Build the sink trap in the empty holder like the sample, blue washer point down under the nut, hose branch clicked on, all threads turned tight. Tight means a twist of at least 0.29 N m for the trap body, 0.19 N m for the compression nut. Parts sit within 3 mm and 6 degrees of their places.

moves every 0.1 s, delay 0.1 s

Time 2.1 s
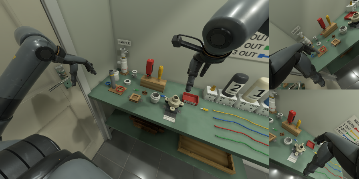C541 R557558333500600500549500587096t517487622i529606624m506607625r482607621e612531256 L440574359500600501452501412096t517513622i529394623m506393625r482393621e390581277

hold
B505500500
B518500500
B533500500
B540500500
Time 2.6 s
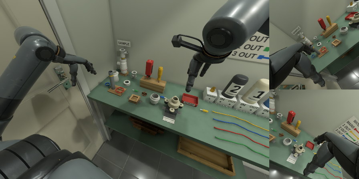C541 R557557333501600501549499587096t517487622i529606624m506607625r482607621e613531258 L441573359501600501452502412096t517513622i529394623m506393625r482393621e391581279

B536500499
B522500499
hold
hold
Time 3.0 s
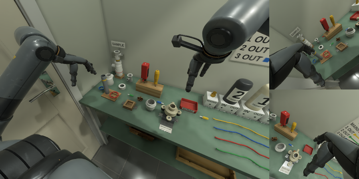C542 R557559333500600499549501587096t517487622i529606623m506607625r482607621e611531254 L440574358500600500452500412096t517513622i529394623m506393625r482393621e389581275

hold
hold
hold
hold
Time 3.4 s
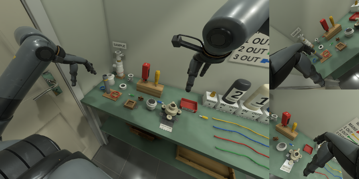C541 R557558333500600500549500587096t517487622i529606623m506607625r482607621e612531256 L440574359500600501452501412096t517513622i529394623m506393625r482393621e390581277

hold
hold
hold
hold
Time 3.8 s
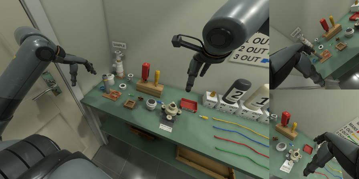C541 R557558333500600500549500587096t517487622i529606623m506607625r482607621e613531257 L440574359500600501452501412096t517513622i529394623m506393625r482393621e390581278

hold
Lr501508501
Lr503537497
Lr505562472
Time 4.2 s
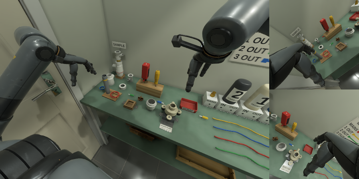C541 R557558333500600500549500587096t517487622i529606623m506607625r482607621e612531256 L440574359500600501452501412096t517513622i529394623m506393625r483405622e390581277

Lr504556453
Lr502529451
hold
Lr500500490
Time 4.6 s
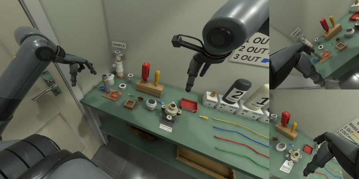C541 R557558333500600500549500587096t517487622i529606623m506607625r482607621e612531256 L440574359500600501452501412096t517513622i529394623m506393625r487460570e390581277

Lr500500496
Lr500500498
Rr501492501
Rr503463497
Rr505438472
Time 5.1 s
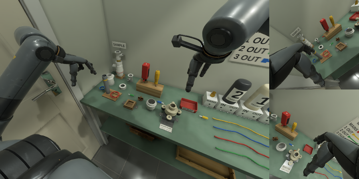C541 R557558333500600500549500587096t517487622i529606623m506607625r483594622e612531256 L440574359500600501452501412096t517513622i529394623m506393625r487460567e390581277

Rr504445451
Rr502471455
Rr500493474
hold
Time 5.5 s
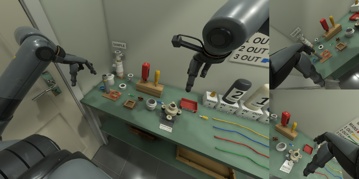C541 R557558333500600500549500587096t517487622i529606623m506607625r487540573e612531256 L440574359500600501452501412096t517513622i529394623m506393625r487460567e390581277

Rr500500494
R498504502t500505502i499495501m500494500
R494511506t500511502i499489501m500489500r500501497
R488521512500499500500t500511502i499489501m500488500
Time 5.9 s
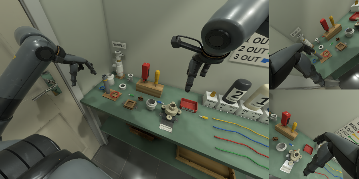C541 R556560334500600500549500587093t517492623i528600625m506602625r487540567e612532258 L440574359500600501452501412096t517513622i529394623m506393625r487460567e390581278

R483529517500498500500i500495500m500495500
R479537522500498500500t500503500i500496500m500495500
R475543526500498500500t500502500
R473547527500498500500t500502500
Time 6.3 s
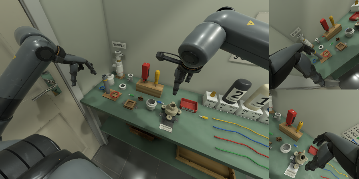C541 R547575343500600500546500589077t517499624i528593625m506593625r487540567e606537266 L440574359500600501452501412096t517513622i529394623m506393625r487460567e390581277

R472548528501498501500t500504500i500497500m500497500
R473547528501498501500t500520500i499490500m500490499r500500498
R473548527501498500500t499500500i500499500m500499500r500499500
R477545523501498500500t500496499i500503500m500503500r500500501
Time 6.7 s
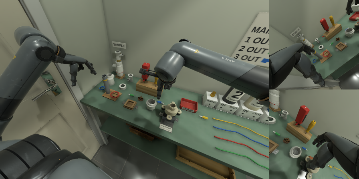C541 R535596355500600499544500590059t517511625i527586625m506587624r487540566e594546277 L440574359500600501452501412096t517513622i529394623m506393625r487460567e390581277

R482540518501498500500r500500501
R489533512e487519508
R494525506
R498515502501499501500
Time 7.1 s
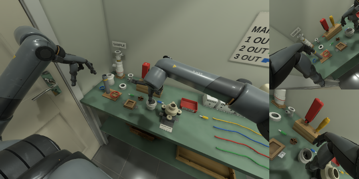C541 R530610361501600500542500591074t517502623i528592625m506592624r487540567e587553280 L440573359500600501452501412096t517513622i529394623m506393625r487460567e390581278

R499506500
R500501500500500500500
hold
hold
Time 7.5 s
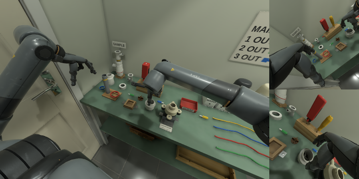C541 R530612361500600500542500591074t517501623i528592625m506592624r487540567e587554281 L440573359500600501452501412096t517513622i529394623m506393625r487460567e390581278

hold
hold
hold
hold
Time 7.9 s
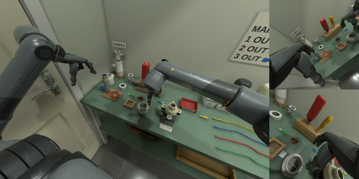C541 R530612361500600500542500591074t517501623i528592625m506592624r487540567e587553281 L440573359500600501452501412096t517513622i529394623m506393625r487460567e390581278

R493500495
R484500490
R475500485
R472500482
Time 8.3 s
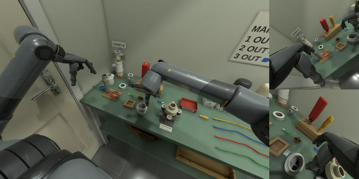C541 R524612357500600500542500591074t517501623i528592625m506592624r487540567e585553282 L440573359500600501452501412096t517513622i529394623m506393625r487460567e390581278

R476500484
R483500489
R491500494
hold
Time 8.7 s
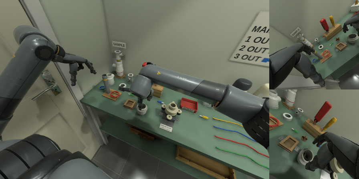C541 R516612352500600500542500591074t517501623i528592625m506592624r487540567e581553283 L440573359500600501452501412096t517513622i529394623m506393625r487460567e390581278

hold
hold
R499507500
R498515499
R499521499
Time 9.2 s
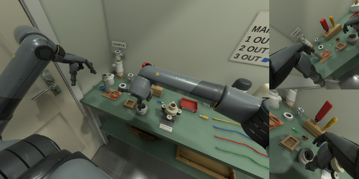C541 R515615352500600500542500591074t517501623i528592625m506592624r487540567e581554283 L440573359500600501452501412096t517513622i529394623m506393625r487460567e390581278

R499523499e499515499
R500522499e499514499
R500519499
R500514500
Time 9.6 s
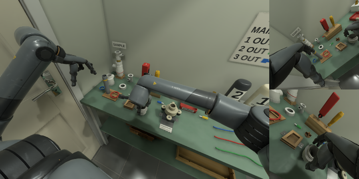C541 R515625352500600500542500591074t517501623i528592625m506592624r487540567e580560283 L440574359500600501452501412096t517513622i529394623m506393625r487460567e390581277

R500510500
R500506500
hold
hold
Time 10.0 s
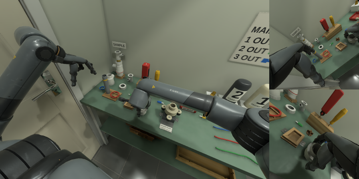C541 R515628352500600500542500591074t517501623i528592625m506592624r487540567e579561283 L440574359500600501452501412096t517513622i529394623m506393625r487460567e390581277

hold
Rt500506500i500496500m500495500
hold
Rt500506500i500496500m500495500
Rt500506500i500496500m500495500
Rt500505500i500495500m500495500
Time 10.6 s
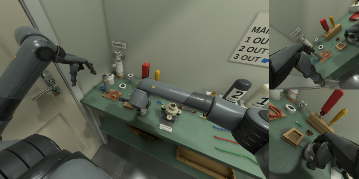C541 R515628352500600500542500591064t517507623i527588625m506587624r487540567e579561283 L440574359500600501452501412096t517513622i529394623m506393625r487460567e390581277

Rt500505500m500495500
Rt500504500i500495500m500495500
Rt500504500i500495500m500495500
Rt500504500i500495500m500495500
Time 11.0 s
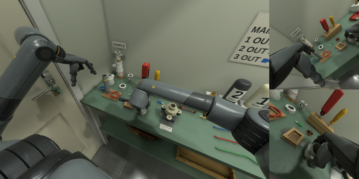C541 R515628352500600500542500591053t517512623i527582625m506581624r487540567e579561283 L440574359500600501452501412096t517513622i529394623m506393625r487460567e390581277

Rt500503500i500499500m500499500
Rt500510499i500497499m500497499r500500498
Rt501517498i500493499m500494498r500500497
R500495500t501519498i499491499m500492498
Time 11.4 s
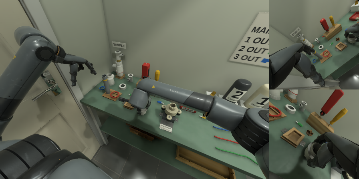C541 R515628352500600500542500591050t517514623i527581624m506580624r487540565e579561283 L440574359500600501452501412096t517513622i529394623m506393625r487460567e390581277

R499487500t501519497i499489499m500490498r500500497
R496481503500499500500r500500497
R490480508r500500497
R482485514500499500500r500500497
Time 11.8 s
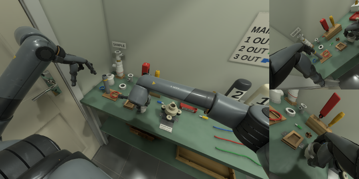C541 R513621354500600500541500591049t516515623i527581624m506580624r487540562e578558284 L440574359500600501452501412096t517513622i529394623m506393625r487460567e390581277

R473492520500498500500
R468497523r500501497
R468499523500498500500
R473501520e461493504
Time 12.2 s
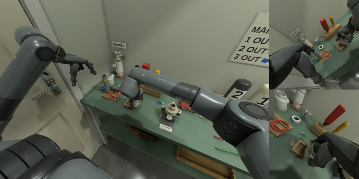C541 R501619363500600499539501592049t516515623i527581624m506580624r487541558e562557287 L440574359500600501452501412096t517513622i529394623m506393625r487460567e390581277

R481504514t502518497r500501498e469491502
R489503508e482492500
hold
R500500501
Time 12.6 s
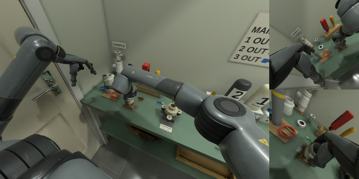C541 R495620367500600499538500592049t517515623i527581624m506580624r487542556e553555287 L440574359500600501452501412096t517513622i529394623m506393625r487460567e390581277

hold
hold
R500500500501499500500
R502501500
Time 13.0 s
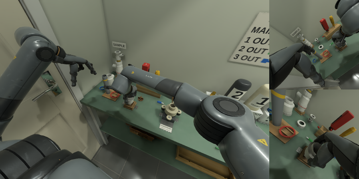C541 R495620367500600500538500593049t517515623i527581624m506580624r487542556e553555287 L440574359500600501452501412096t517513622i529394623m506393625r487460567e390581277

R503502500502500500500
R503502500
R502502499501500499500
R501502499
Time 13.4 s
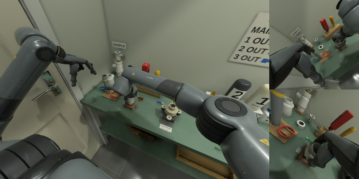C541 R496621367501600502538498593049t517515623i527581624m506580624r487542556e554555287 L440574359500600501452501412096t517513622i529394623m506393625r487460567e390581277

R500503500
R500504500
R500504500
R500504500
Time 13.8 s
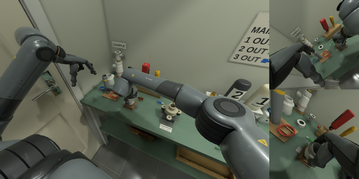C541 R496623367501600502537498593049t517515623i527581624m506580624r487542556e554556287 L440574359500600501452501412096t517513622i529394623m506393625r487460567e390581277

R500504500
R500504500
R500504500
R500504500
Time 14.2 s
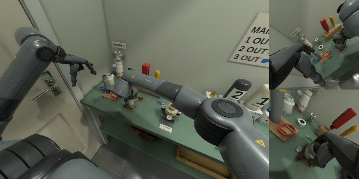C541 R496625367501600502537498593049t517515623i527581624m506580624r487542556e554556287 L440574359500600501452501412096t517513622i529394623m506393625r487460567e390581277

R500503499
hold
hold
hold
Rt501509499i500495500m500495499 L502497502500505500500t500495502i499505501m500506500
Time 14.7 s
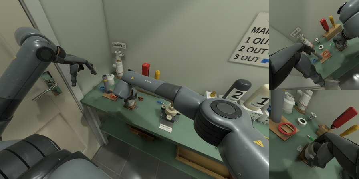C541 R496626367501600502537498593049t517515623i527581624m506580624r487542556e553557287 L440574359500600501452501412096t517513622i529394623m506393625r487460567e390581277

Rt500499500i500499500m500499500 L505494505500511500500t500489502i499511501m500511500
Ri500501500m500501500 L508493508500517500500t500489502i499511501m500512500
Rt500499500i500502500m500502500 L510494511500523500500i500505500m500505500
Rt500499500i500502500m500502500 L513496514500528500500t500497500i500504500m500505500
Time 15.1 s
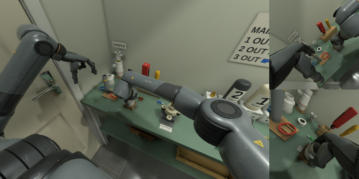C541 R496626367501600502537498593052t517513623i527582625m506581624r487542556e554557287 L443572361500600500436500423081t517503624i528405625m506404625r487460567e391578284

Rt500498500i500503500m500503500 L515499516500531500500t500498500
Rt500491500i501508500m500508500r500499504 L516500517500534500500t500498500
Rt500489500i501509500m500509500r500498506 L517500517500535499500t500496500i500503500m500503500
Ri501506500r500499508 L517500518501535499500t500480500i499510500m500510499r500499498
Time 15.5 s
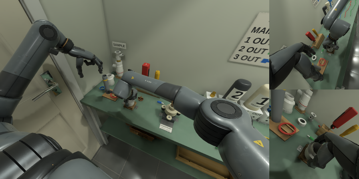C541 R496626367501600502537498593063t517508623i527588625m506587624r487541558e554557287 L449571368500600500408500461075t517500624i528408625m506407625r487460567e394570296

R500499500 L517501518501534500500t499500500i500501500m500501500r500499500
R500492500r500500504 L516501517501533500500t500504499i500497500m500497500r500500501
R501483500 L516501516500532500500
R502474499500501500500 L516503516500532500500e526481534
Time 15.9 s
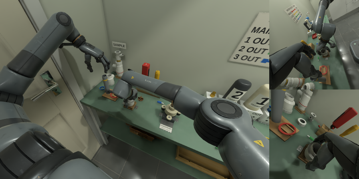C541 R496624367501600502538498593074t517502623i528592625m506592624r487540565e554555287 L456572376500600500400500510070t517496624i528410625m506409624r487460567e402559310

R504467498r500500501e506478501 L516505516501532499500e531491534
R509466495500502500500e511472500 L516509516501534499500e535497535
R515468491500504500500e518475498 L517513515500535500500e538493532
R524475485499505500500 L516517514500532501500
